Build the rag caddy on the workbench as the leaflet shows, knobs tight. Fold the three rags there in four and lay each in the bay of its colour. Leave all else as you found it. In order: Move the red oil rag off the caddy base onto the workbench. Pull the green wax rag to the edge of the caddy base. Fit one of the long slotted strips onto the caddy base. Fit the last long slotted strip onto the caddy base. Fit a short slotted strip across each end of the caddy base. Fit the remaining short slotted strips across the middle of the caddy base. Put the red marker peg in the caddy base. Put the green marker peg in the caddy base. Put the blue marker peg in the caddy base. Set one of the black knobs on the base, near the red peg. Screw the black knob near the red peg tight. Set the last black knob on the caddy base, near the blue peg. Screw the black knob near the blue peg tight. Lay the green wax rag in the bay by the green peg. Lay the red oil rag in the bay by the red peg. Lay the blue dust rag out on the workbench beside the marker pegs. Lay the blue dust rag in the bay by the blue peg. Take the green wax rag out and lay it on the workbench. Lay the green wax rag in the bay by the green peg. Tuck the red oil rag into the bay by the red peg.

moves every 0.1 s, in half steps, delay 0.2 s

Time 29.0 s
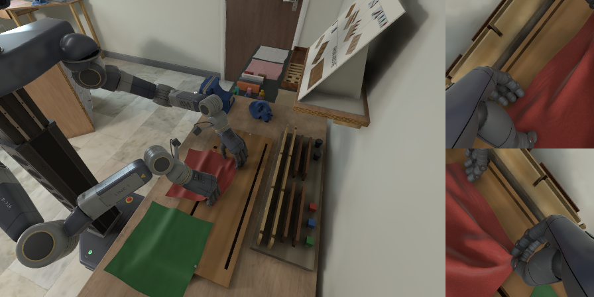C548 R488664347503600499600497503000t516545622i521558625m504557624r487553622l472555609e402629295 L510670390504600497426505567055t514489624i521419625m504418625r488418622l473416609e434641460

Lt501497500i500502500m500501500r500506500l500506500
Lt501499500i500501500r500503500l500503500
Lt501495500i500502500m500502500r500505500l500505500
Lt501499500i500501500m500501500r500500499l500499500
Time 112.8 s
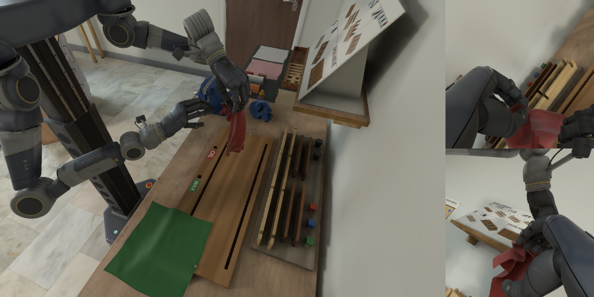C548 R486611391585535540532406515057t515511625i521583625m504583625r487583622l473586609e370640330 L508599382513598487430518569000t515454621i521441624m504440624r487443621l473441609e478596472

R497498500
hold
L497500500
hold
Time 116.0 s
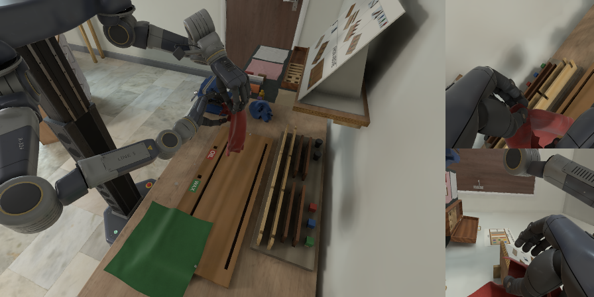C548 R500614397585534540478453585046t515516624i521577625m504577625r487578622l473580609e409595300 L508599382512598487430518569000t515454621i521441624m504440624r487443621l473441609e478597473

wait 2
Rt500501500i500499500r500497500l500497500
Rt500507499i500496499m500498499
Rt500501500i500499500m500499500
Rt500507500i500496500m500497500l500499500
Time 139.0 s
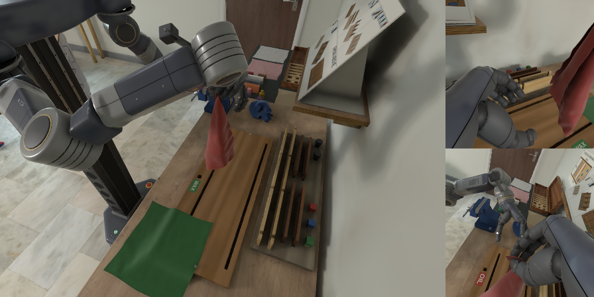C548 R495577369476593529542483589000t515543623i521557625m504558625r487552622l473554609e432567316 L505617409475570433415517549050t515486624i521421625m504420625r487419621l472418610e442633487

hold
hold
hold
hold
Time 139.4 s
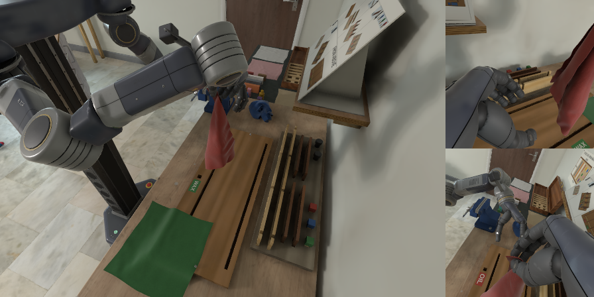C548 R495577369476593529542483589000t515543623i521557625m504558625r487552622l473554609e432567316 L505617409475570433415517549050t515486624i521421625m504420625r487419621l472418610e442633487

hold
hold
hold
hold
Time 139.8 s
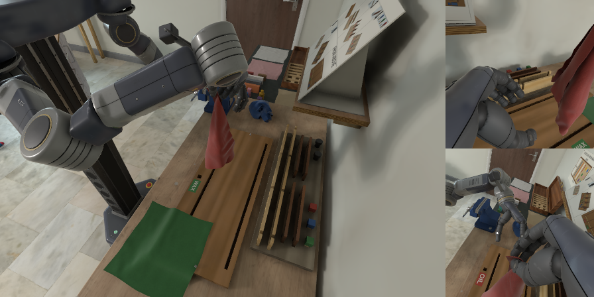C548 R495577369476593529542483589000t515543623i521557625m504558625r487552622l473554609e432567316 L505617409475570433415517549050t515486624i521421625m504420625r487419621l472418610e442633487

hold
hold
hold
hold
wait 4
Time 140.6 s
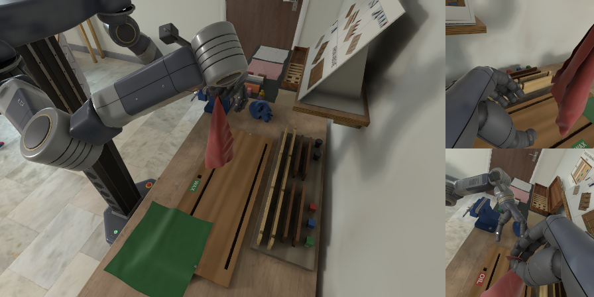C548 R495577369476593529542483589000t515543623i521557625m504558625r487552622l473554609e432567316 L505617409475570433415517549050t515486624i521421625m504420625r487419621l472418610e442633487

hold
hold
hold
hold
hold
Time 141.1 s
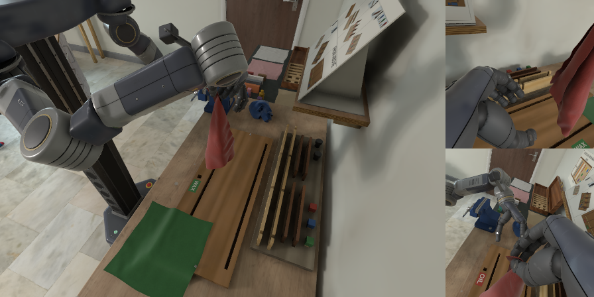C548 R495577369476593529542483589000t515543623i521557625m504558625r487552622l473554609e432567316 L505617409475570433415517549050t515486624i521421625m504420625r487419621l472418610e442633487

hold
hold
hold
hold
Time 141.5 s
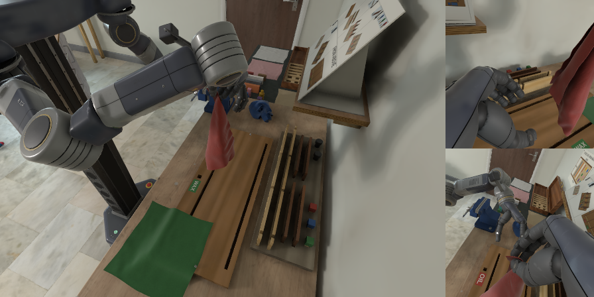C548 R495577369476593529542483589000t515543623i521557625m504558625r487552622l473554609e432567316 L505617409475570433415517549050t515486624i521421625m504420625r487419621l472418610e442633487

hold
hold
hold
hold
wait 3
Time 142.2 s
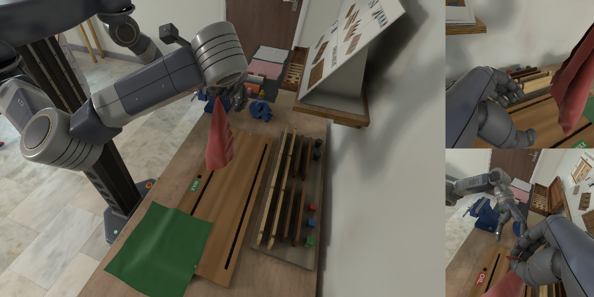C548 R495577369476593529542483589000t515543623i521557625m504558625r487552622l473554609e432567316 L505617409475570433415517549050t515486624i521421625m504420625r487419621l472418610e442633487

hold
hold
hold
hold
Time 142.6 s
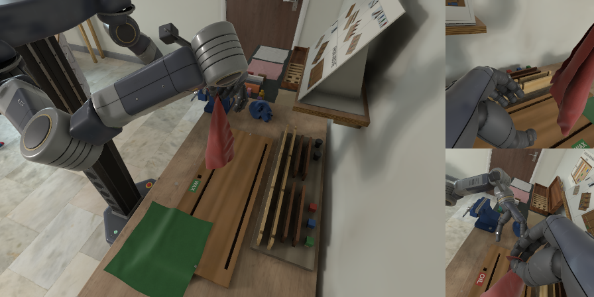C548 R495577369476593529542483589000t515543623i521557625m504558625r487552622l473554609e432567316 L505617409475570433415517549050t515486624i521421625m504420625r487419621l472418610e442633487

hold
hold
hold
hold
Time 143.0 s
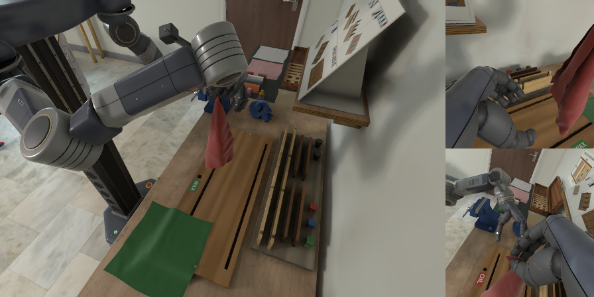C548 R495577369476593529542483589000t515543623i521557625m504558625r487552622l473554609e432567316 L505617409475570433415517549050t515486624i521421625m504420625r487419621l472418610e442633487

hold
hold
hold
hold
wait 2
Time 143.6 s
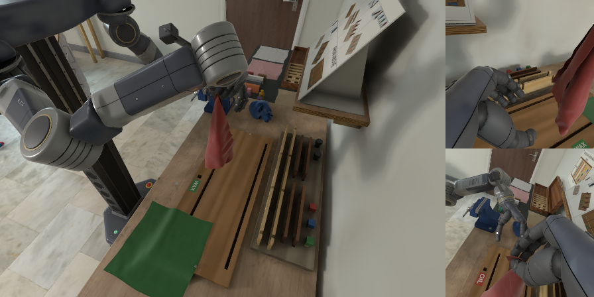C548 R495577369476593529542483589000t515543623i521557625m504558625r487552622l473554609e432567316 L505617409475570433415517549050t515486624i521421625m504420625r487419621l472418610e442633487

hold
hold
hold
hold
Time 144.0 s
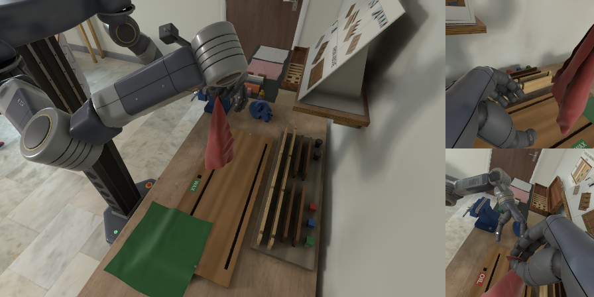C548 R495577369476593529542483589000t515543623i521557625m504558625r487552622l473554609e432567316 L505617409475570433415517549050t515486624i521421625m504420625r487419621l472418610e442633487

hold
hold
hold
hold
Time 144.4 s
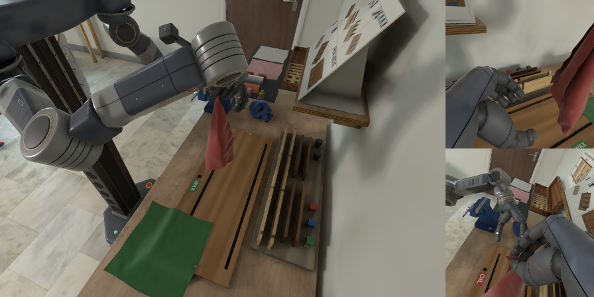C548 R495577369476593529542483589000t515543623i521557625m504558625r487552622l473554609e432567316 L505617409475570433415517549050t515486624i521421625m504420625r487419621l472418610e442633487

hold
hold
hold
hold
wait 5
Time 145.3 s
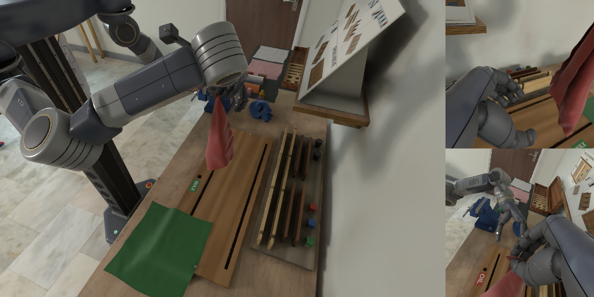C548 R495577369476593529542483589000t515543623i521557625m504558625r487552622l473554609e432567316 L505617409475570433415517549050t515486624i521421625m504420625r487419621l472418610e442633487

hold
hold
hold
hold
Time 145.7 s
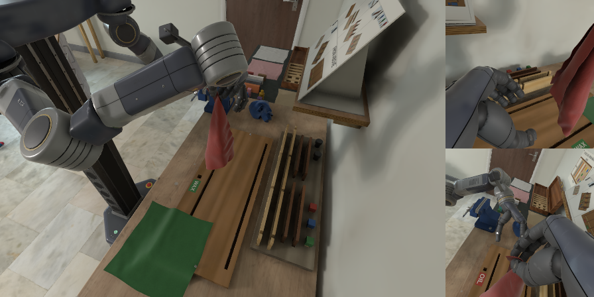C548 R495577369476593529542483589000t515543623i521557625m504558625r487552622l473554609e432567316 L505617409475570433415517549050t515486624i521421625m504420625r487419621l472418610e442633487

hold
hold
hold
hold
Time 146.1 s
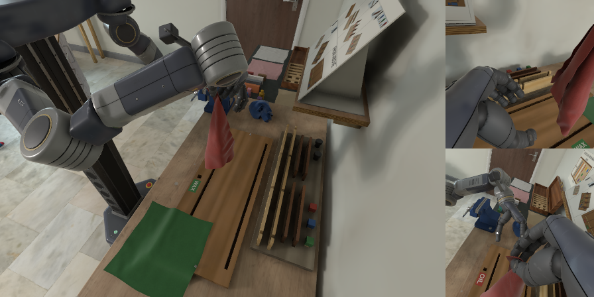C548 R495577369476593529542483589000t515543623i521557625m504558625r487552622l473554609e432567316 L505617409475570433415517549050t515486624i521421625m504420625r487419621l472418610e442633487

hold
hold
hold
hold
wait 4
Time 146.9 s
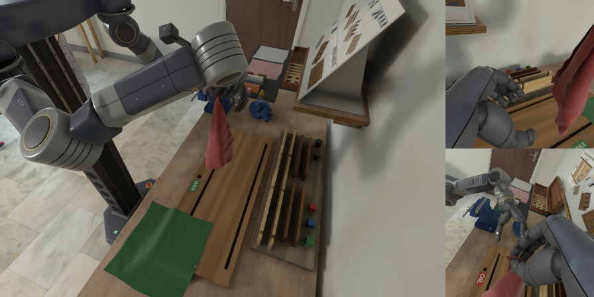C548 R495577369476593529542483589000t515543623i521557625m504558625r487552622l473554609e432567316 L505617409475570433415517549050t515486624i521421625m504420625r487419621l472418610e442633487

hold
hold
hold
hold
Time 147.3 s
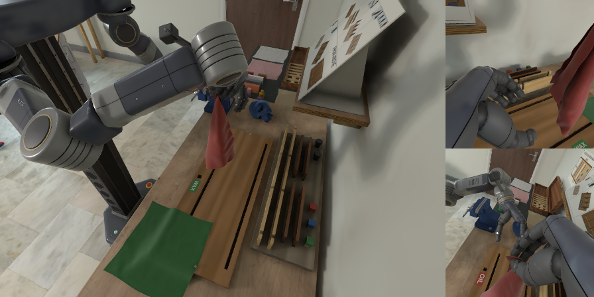C548 R495577369476593529542483589000t515543623i521557625m504558625r487552622l473554609e432567316 L505617409475570433415517549050t515486624i521421625m504420625r487419621l472418610e442633487

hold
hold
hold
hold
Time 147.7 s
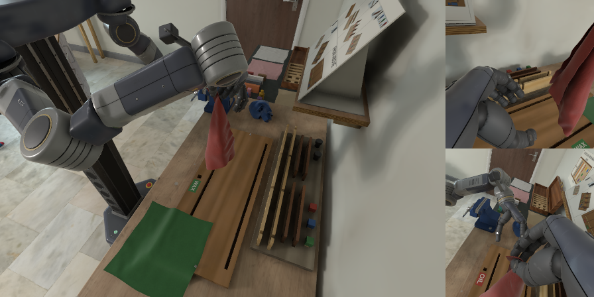C548 R495577369476593529542483589000t515543623i521557625m504558625r487552622l473554609e432567316 L505617409475570433415517549050t515486624i521421625m504420625r487419621l472418610e442633487

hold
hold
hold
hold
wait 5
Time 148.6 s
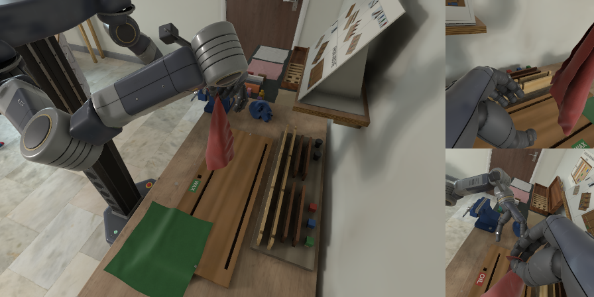C548 R495577369476593529542483589000t515543623i521557625m504558625r487552622l473554609e432567316 L505617409475570433415517549050t515486624i521421625m504420625r487419621l472418610e442633487

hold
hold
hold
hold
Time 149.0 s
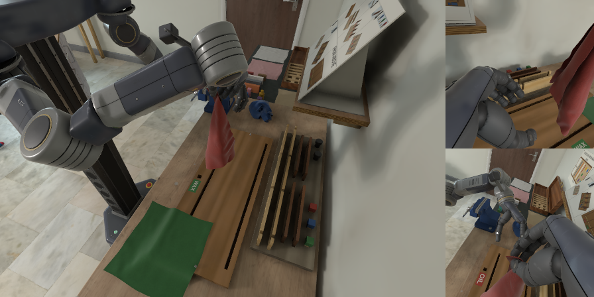C548 R495577369476593529542483589000t515543623i521557625m504558625r487552622l473554609e432567316 L505617409475570433415517549050t515486624i521421625m504420625r487419621l472418610e442633487

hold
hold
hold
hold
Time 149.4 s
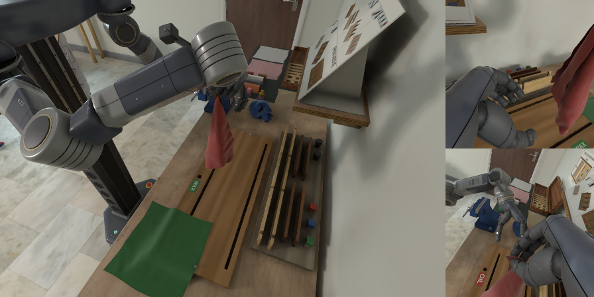C548 R495577369476593529542483589000t515543623i521557625m504558625r487552622l473554609e432567316 L505617409475570433415517549050t515486624i521421625m504420625r487419621l472418610e442633487

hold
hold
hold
L504500490499500501500t500499500r500501500
L510500477498500506500t501500500r500503500l500502500
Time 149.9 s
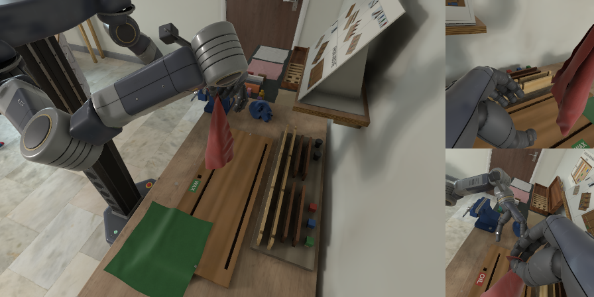C548 R495577369476593529542483589000t515543623i521557625m504558625r487552622l473554609e432567316 L505617409475570433415517549050t515486624i521421625m504420625r487419621l472418610e442633487

L518502468496500507500t500494500i500503500m500501500e528488496
L522502460495498509500t500497500m500503500r500503500e532486494
L524502457495498512500t500496500m500501500l500502500
R494498500 L523502456496498510500t500491499i500505500m500504500r500502500l500503500
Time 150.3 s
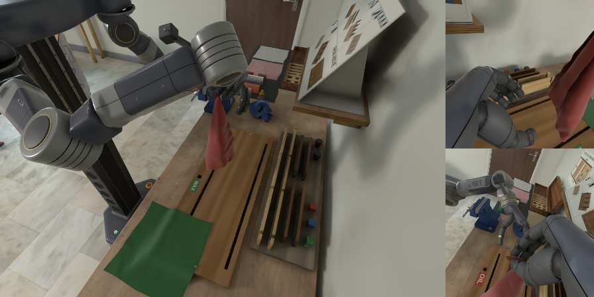C548 R495577369476593529542483589000t515543623i521557625m504558625r487552622l473554609e432568316 L508617405472568432414515549048t515484624i521422625m504420625r487422621l472420610e445632486

L522502458495498509500t500499500i500501500m500501500
L523502459494498510500t500495499i500504499m500503499r500502500l500502500
L523502459494500510500t500503500i500501500m500502500r500502500
L524502457495500509500t500501500i500501500m500504500r500503500l500502500
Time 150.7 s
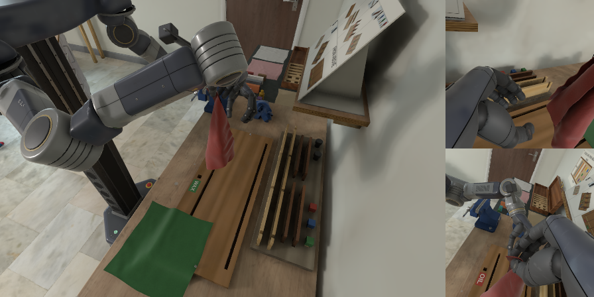C548 R495577369476593529541483589000t515542623i521557625m504558625r487552622l473554609e432568316 L513618395468563429413509548037t515477624i521426625m504424625r487424621l472423609e452629483

L523504456496498510500t500498500i500501500m500500501r500502500
L522504458496498510500t500499500i500502500m500502500r500502500l500502500
L517506456495498509500t500498500m500501500
L513510455496498507500t500492499i500505499m500503499r500502500l500502500
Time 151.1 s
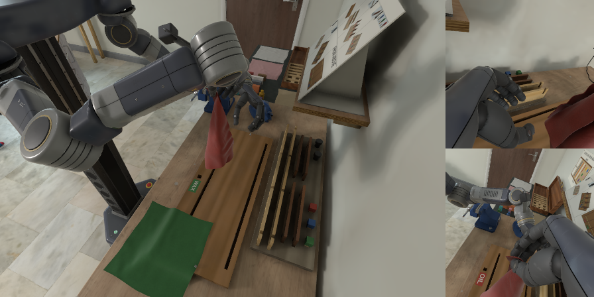C548 R495577369476593529542483589000t515542623i521557625m504558625r487552622l473554609e432568316 L520619384462556427412503548035t515477624i521428625m504426625r487427621l472425609e460625476

L502516456t500499500i500501500m500501500
L495520461t500494499i500503500m500502500r500502500l500502500
L493520469t500502501i500499501m500500501e503498487
L493514478t500495500i500502500m500501500
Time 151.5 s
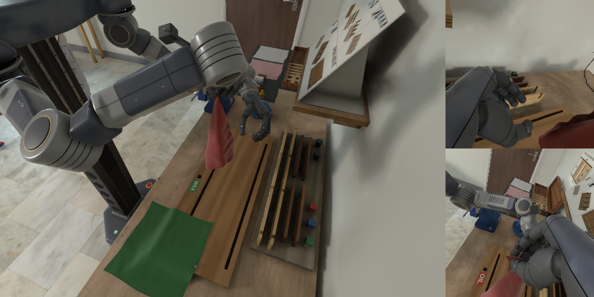C548 R495577369476593529542483589000t515542623i521557625m504558625r487552622l473554609e432568316 L522621374460553425412500547028t515473624i521431625m504429625r487429621l472427609e462624471

L495504490t500504501i500499500m500501500
hold
Lm500501500
hold
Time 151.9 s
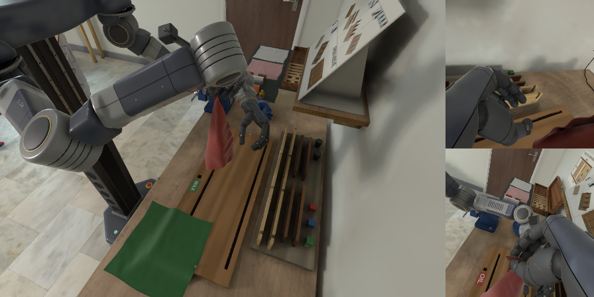C548 R495577369476593529541483589000t515542623i521557625m504558625r487552622l473554609e432568316 L521624370460553425412500547025t515471624i521432625m504430625r487430621l472428610e462624470

Lt500501500r500499500
L500494506
L502488513t500501500i500499500m500499500l501499500
L501484520
L496480523
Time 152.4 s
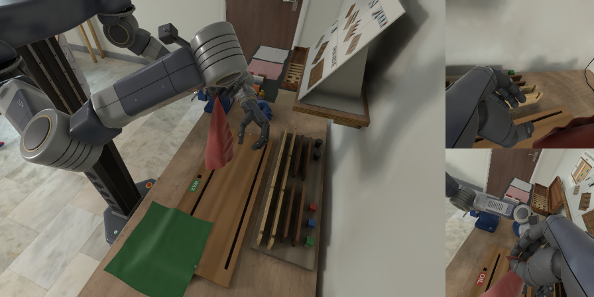C548 R495577369476593529541483589000t515542623i521557625m504558625r487552622l473554609e432568316 L522623371460553425412500547030t515476624i521431625m504431625r487429621l472428610e462623470

L484482521
L474486517
L467490513
L467492510
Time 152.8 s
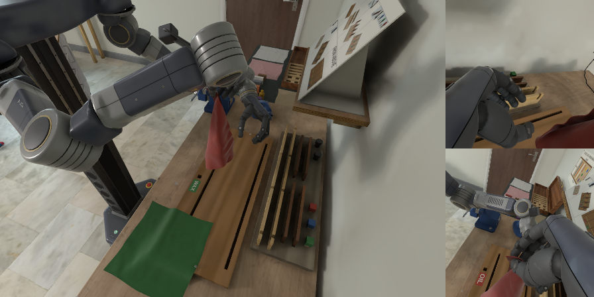C548 R495577369476593529542483589000t515542623i521557625m504558625r487552622l473554609e432568316 L520620376461553425412500547031t515476624i521430625m504430625r487429621l473427610e460624473

L470500500
L475508489
L479512481
L483514477
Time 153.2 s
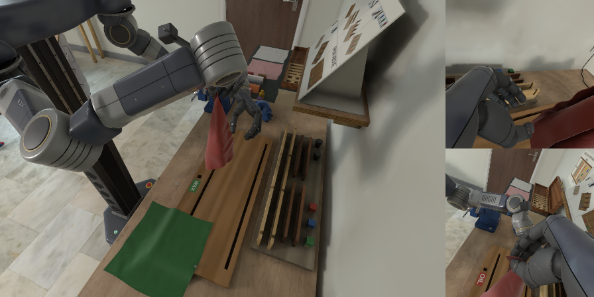C548 R495577369476593529542483589000t515542623i521557625m504558625r487552622l473554609e432568316 L514619377461553425412500547031t515476624i521430625m504430625r487429621l473427609e457627474

L488512481
L489510488
L493504493
hold
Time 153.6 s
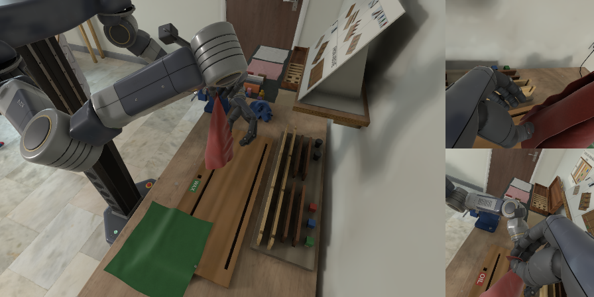C548 R495577369476593529542483589000t515542623i521557625m504558625r487552622l473554609e432568316 L511622372460553425412500547031t515476624i521430625m504430625r487429621l473427609e456629473

hold
hold
hold
Lt500499500m500501500
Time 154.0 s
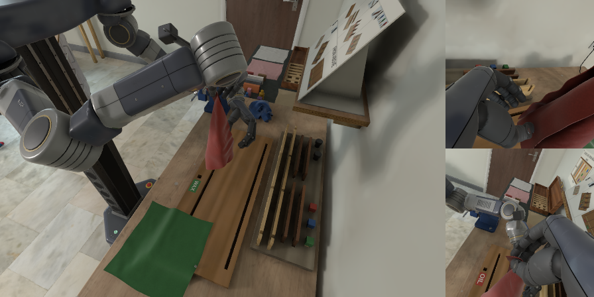C548 R495577369476593529541483589000t515542623i521557625m504558625r487552622l473554609e432568316 L511623372460553425412500547031t515476624i521430625m504430625r487429621l473427609e456629472

Lt500497500i500501500r500503500l500503500
Lt501491498i500504499m500502499
Lt500497499i500501500m500501500r500505500l500506500
Lt500491498i500504499m500503499r500504500
Lt499501501i500503500m500504500r500502500l500502500
Li500503501m500504501
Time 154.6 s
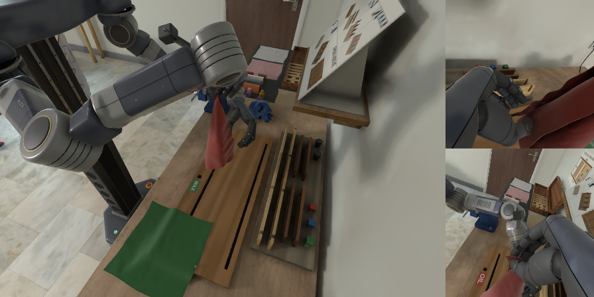C548 R495577369476593529541483589000t515542623i521557625m504558625r487552622l473554609e432568316 L511623372460553425412500547022t515469623i521433625m504432625r487434621l473433610e456629472

Li500498501m500499501
Lt501493499i500502500m500501500r500503500l500503500
Lt500497500i500504500m500504500
Lt500497499i500504499m500502499
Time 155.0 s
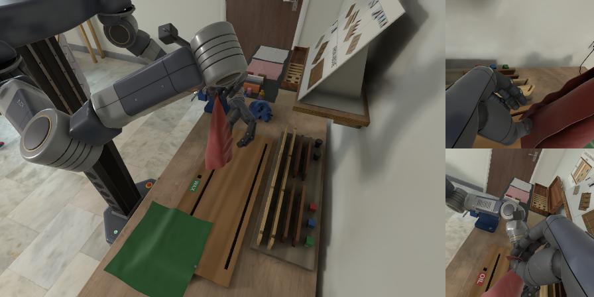C548 R495577369476593529541483589000t515542623i521557625m504558625r487552622l473554609e432568316 L511623372460553425412500547021t515470624i521434625m504434625r487435621l473433610e456629472

Lt501491497i500507498m500504499
Lt500499500i500502500m500501500r500503500l500502500
Lt500496499i500502500m500502500l500503500
Lt499506502i500497501m500499501
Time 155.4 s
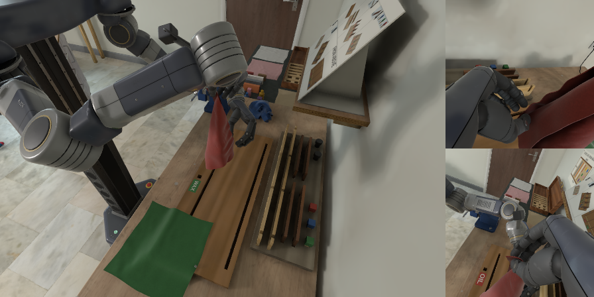C548 R495577369476593529541483589000t515542623i521557625m504558625r487552622l473554609e432568316 L511623372460553425412500547007t516462622i521441624m504439625r487439621l473437610e456629472

Lt500498500i500502500m500502500r500501500
Lt500502502i500501501m500503501
Lt500497499i500502499m500502499
Lt501489497i500506498m500504499r500503500l500502500
